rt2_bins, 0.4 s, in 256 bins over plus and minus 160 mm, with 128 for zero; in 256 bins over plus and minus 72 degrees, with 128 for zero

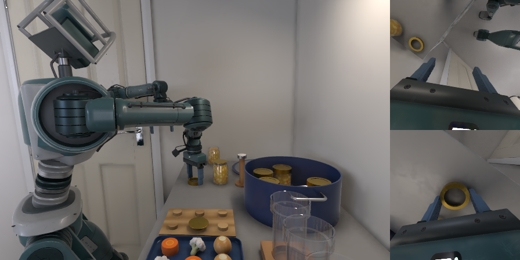R 472 16 15, 0 0 -100, -16 99 0, 65. L 405 227 213, -1 -1 -100, -100 3 1, 90. Base. Camera 59 -831 392, 44 88 -17, 89 -45 -4

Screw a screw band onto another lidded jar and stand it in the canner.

0 128 128 163 128 128 128 125 128 128 128 128 128 128 47 128 128 128
